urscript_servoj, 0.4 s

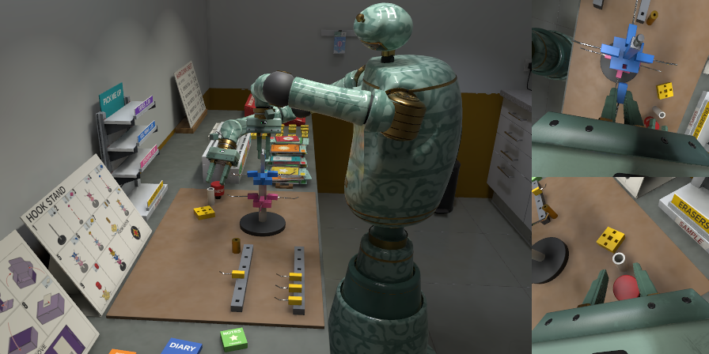R joints 64 35 -72 66 -89 57 -75, 598 -145 888, 23 67 -71, 95 -32 0, 45. L joints 107 -5 -105 82 138 -111 32, 419 -36 1027, 0 26 -96, 100 3 1, 13. Torso joints 357. Base. Camera 327 1412 1549, 5 -92 -38, -100 -6 0
servoj([1.1256, 0.6131, -1.2605, 1.1581, -1.5589, 1.0008, -1.3131]) # right
rq_move(151) # right
servoj([1.8750, -0.0874, -1.8328, 1.4382, 2.4099, -1.9376, 0.5618]) # left
rq_move(225) # left
set_torso([0.357])
set_base([0.000, 0.000, 0.0000])

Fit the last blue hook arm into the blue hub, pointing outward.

servoj([1.1078, 0.5288, -1.2667, 1.0657, -1.5666, 0.9623, -1.3241]) # right
servoj([1.8750, 0.0039, -1.8399, 1.5356, 2.3846, -1.9064, 0.5787]) # left
rq_move(255) # left
set_base([0.000, 0.000, -0.0004])
